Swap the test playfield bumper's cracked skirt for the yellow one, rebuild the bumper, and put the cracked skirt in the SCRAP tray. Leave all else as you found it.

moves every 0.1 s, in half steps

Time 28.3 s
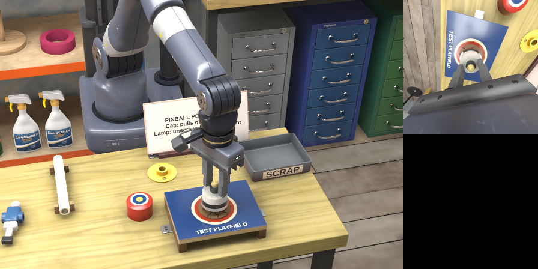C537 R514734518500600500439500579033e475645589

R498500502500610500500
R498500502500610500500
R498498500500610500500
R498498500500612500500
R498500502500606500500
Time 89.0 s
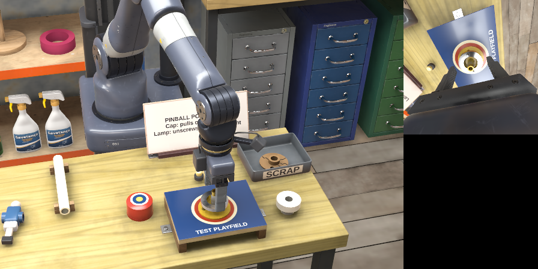C537 R513738519500600500525500403074e476646587

R506452503500498500500
R523460505500496500500
R546476513500494500497
R569492518500494500500
R585504522500494500500
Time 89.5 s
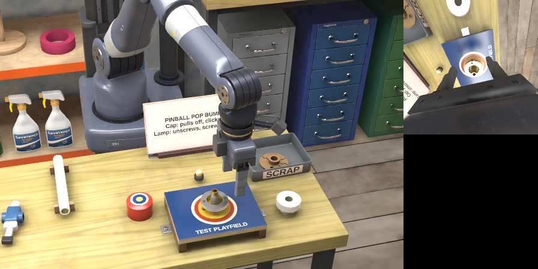C537 R523731521500600500529500404071e480646589

R591512523500492500500
R593518523500492498500
R591524523500494498500
R581530521500494500500
R568532516500494500500
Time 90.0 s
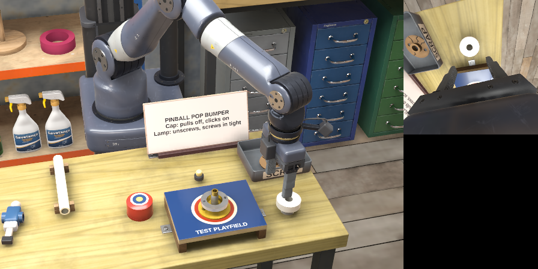C537 R550738527499600500535500406071e493654587

R548530512500494498500
R523522507
R506514503500498498500
hold
hold
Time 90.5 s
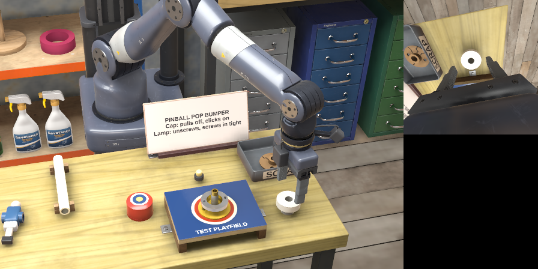C537 R555743528500600500538500407071e498658586

hold
R498510500
R498524500
R498536500
R498540500
R500532500
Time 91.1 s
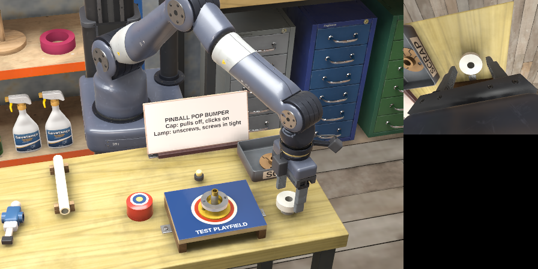C537 R555749528500600500538500407071e499661585

R498520500
R498508500
hold
hold
R498498502500500500492
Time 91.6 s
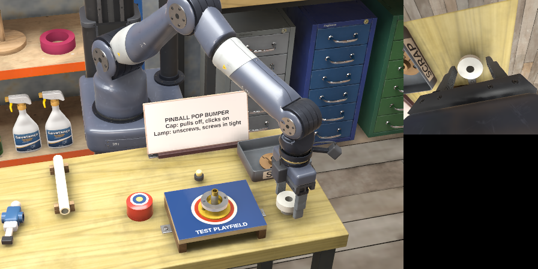C537 R555753528500600500538500407070e500662584

hold
R498498502500500500492
hold
R498498502500500500492
hold
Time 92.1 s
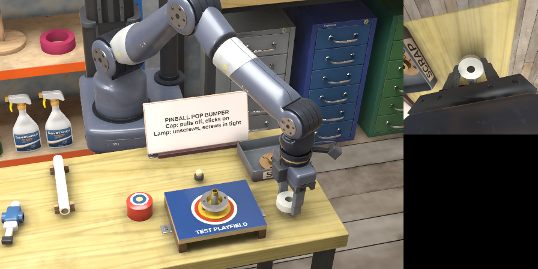C537 R555753528500600500538500407051e500662584

R498498500500500500492
hold
hold
hold
R498484502
R494468501500498500500
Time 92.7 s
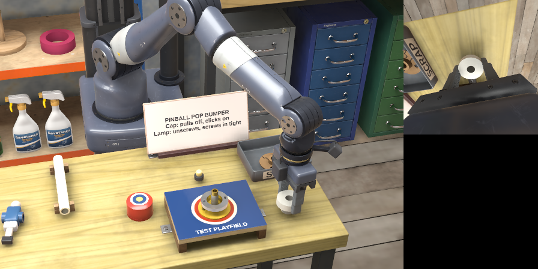C537 R555752528500600500538501407050e500662584

R482446498498494500500
R465430494500492500500
R444426490500490500500
R426434485500488500500
R413444482500488500500
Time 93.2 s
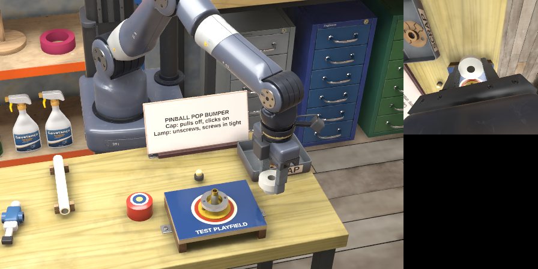C537 R544736526500600500545500411050e491653588

R409454482500488500500
R407462481500488500500
R405470481500490500500
R411484482500490500500
R428498484500490500500
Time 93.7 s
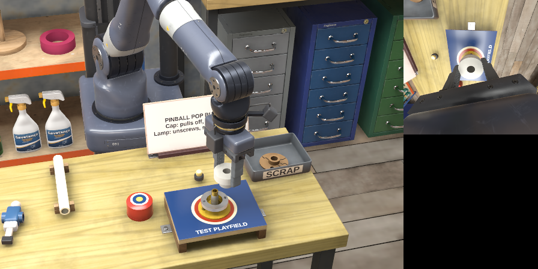C537 R520727520501600500554500416050e477644590

R455510491500492502500
R480514498
R496510500500498500500
hold
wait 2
R498500500
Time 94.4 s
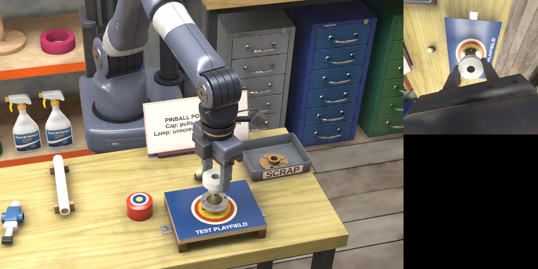C537 R514730519500600500558500418050e475644590

R498504500
R498508502
R498510502
R498510502
R498508502
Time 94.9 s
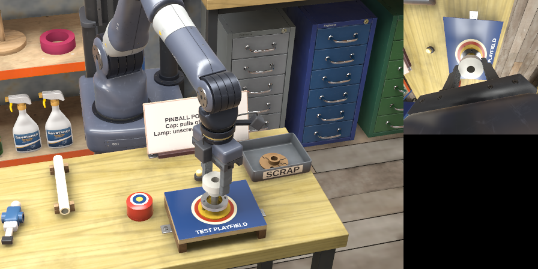C537 R514732519500600500557500418050e475645589

R498508500
R498510500
R498510502
R498508502
R498508502
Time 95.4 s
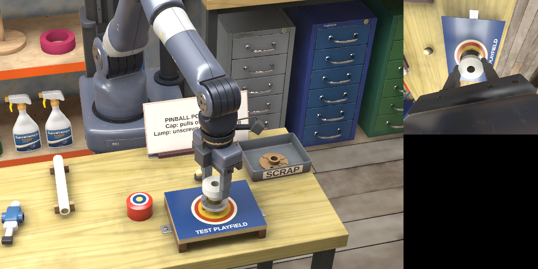C537 R514735519500600500557500418050e476645588

R498510500
R498510500
R498508500
R498508502
R498508502
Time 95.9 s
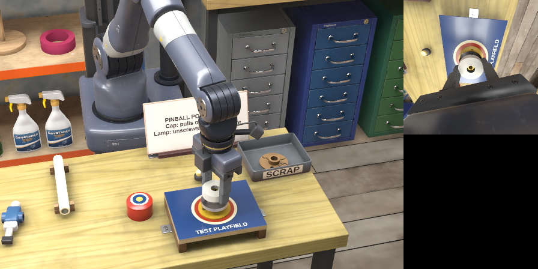C537 R514738519500600500557500418050e476646587

R500508502
R500508500
R498510500
R498510502
R498512502
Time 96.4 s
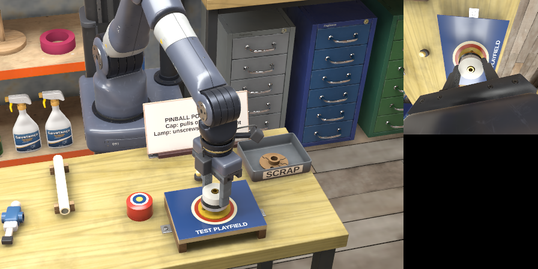C537 R514740519500600500558500418050e476646587

R498498500
hold
hold
hold
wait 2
R498498502498500500520
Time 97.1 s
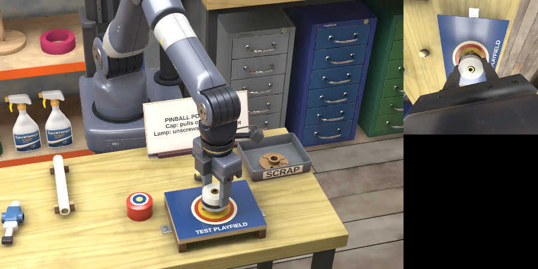C537 R514740519500600500557500418050e476646587

hold
hold
hold
hold
hold
R498494502
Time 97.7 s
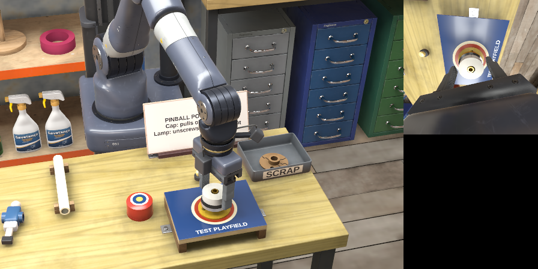C537 R514740519500600500557500418070e476646587

R498480502
R496466504500498500500
R496460515500492500500
R490466535500486500492
R482484567500482500500
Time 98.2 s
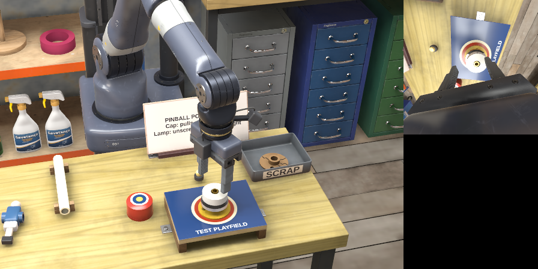C537 R513732522500600500562500422065e474643592

R475504592500478500492
R472520602500476500500
R473532598502476500492
R476540585502478500500
R481540565500480500492
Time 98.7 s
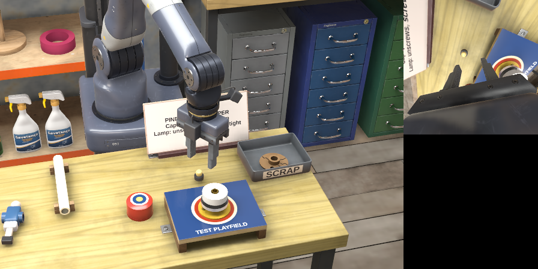C537 R506739549500600500579500438045e468634608

R489534540500486500500
R494522517502492500500
R496510504502496500500
hold
R500498500
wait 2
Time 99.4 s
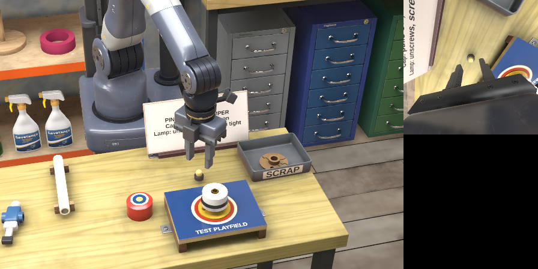C537 R505743552500600500582500443041e468633609

R498514500
R500530500
R500542500
R498546502
R498536500
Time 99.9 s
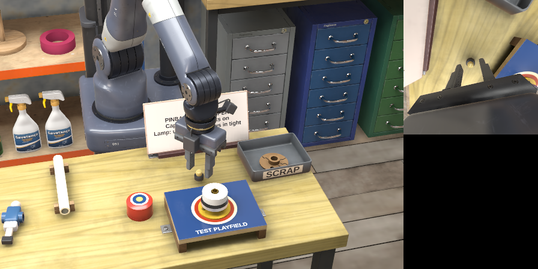C537 R505752552500600500582500443041e471636605

R498524500
R498510500
hold
hold
R498500502500500500492
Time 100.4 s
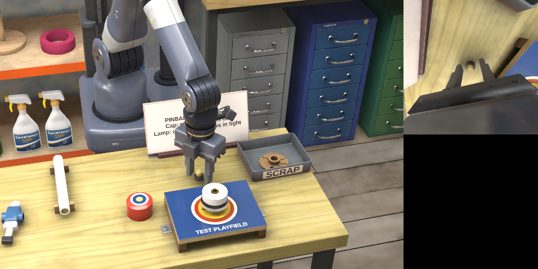C537 R505755552500600500582500443041e472637603

hold
hold
R500498500498500500492
hold
R498498500500500500492
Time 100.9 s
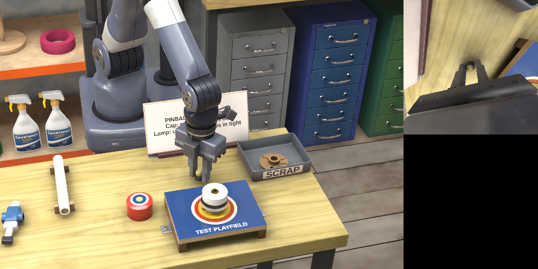C537 R505755552500600500582500443022e472636603

hold
hold
R500500500500500498492
hold
R498500502500500500500
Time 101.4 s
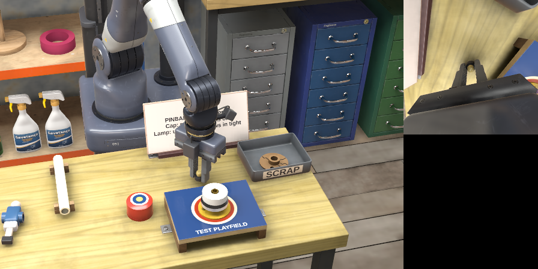C537 R505755552500600500582500443021e472637603

hold
hold
R498486500
R498472498500496500500
R501460488500482500500
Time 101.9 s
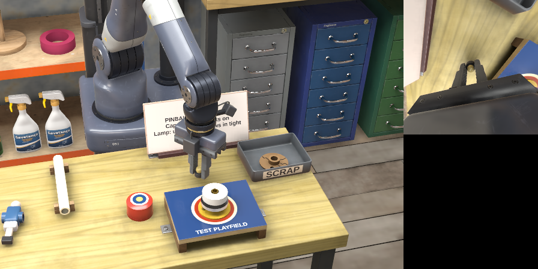C537 R505751552500600500584500445021e471636604

R505452477500470500500
R508448463500464500500
R511450454500462500500
R512452448500464500500
R512452444500464500500
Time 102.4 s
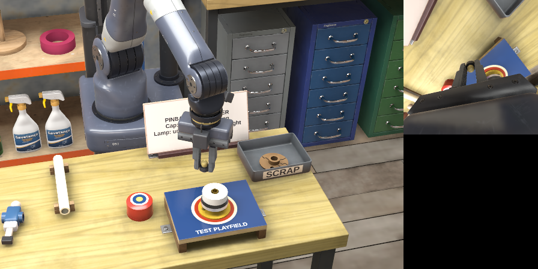C537 R508738540500600500597500476021e470636604

R511454440500464500500
R513458440500464500500
R515464440500464498500
R513472442500464498500
R510488446500464500500
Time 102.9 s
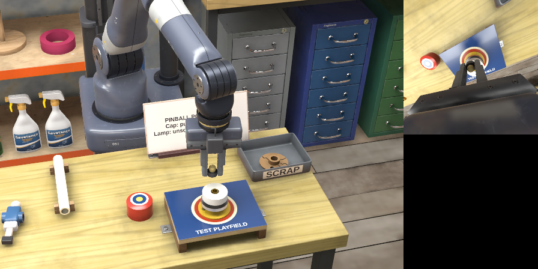C537 R512728524500600500599500511021e473641595

R509502455498464500500
R505512473498474500500
R501516492500486500500
R500512500500494498500
hold
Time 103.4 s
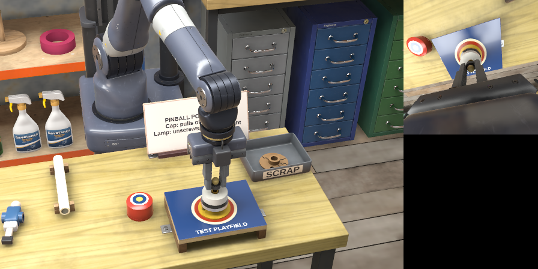C537 R513732519500600500596500528021e475644589

hold
hold
R498500500
R498504500
R498508500
R498508502
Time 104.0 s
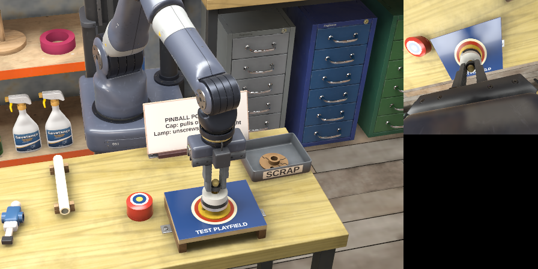C537 R513733518500600500596500527021e475645589

R498508502
R498508500
hold
R498506500
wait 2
R498506500500524500500
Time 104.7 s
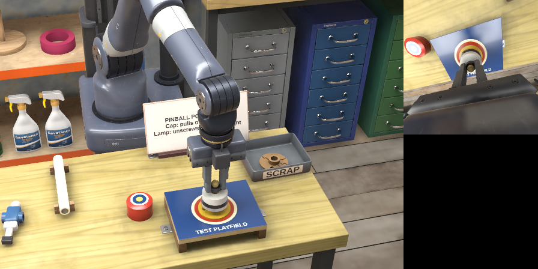C537 R513734519500600500597500526021e475645589

R498506500500554500500
R498506500500582500500
R498506500500600500500
R498506500500608500500
R498506500500610500500
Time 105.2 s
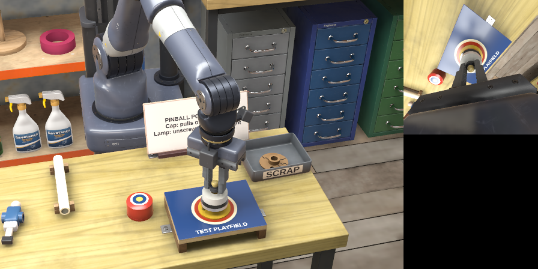C537 R513734519500600499583499444021e475645589

R498506500500614500500
R498504500502612500500
R498504500502612500500
R498504500500610500500
R498504500500612502500
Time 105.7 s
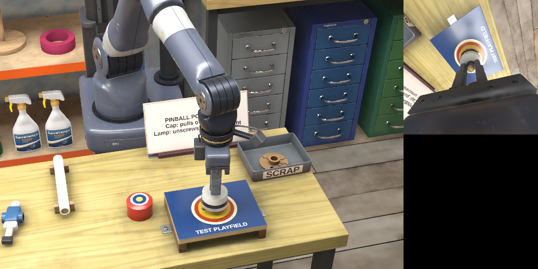C537 R514734518500600499494499400021e475645589

R498504500502612500500
R498504502500612500500
R498504502500612500500
R498502502502612500500
R498502502502612500500
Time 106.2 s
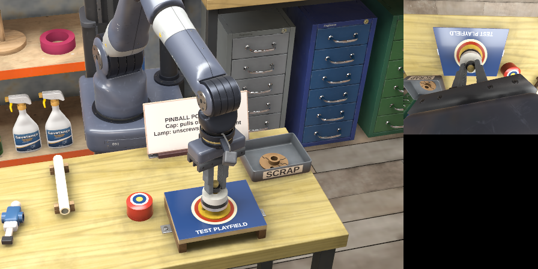C537 R513734518500600500411500455021e475645589

R498502502500612500500
R498502502500614500500
R498502502500612500500
R498502502500612500500
R498502502500612500500
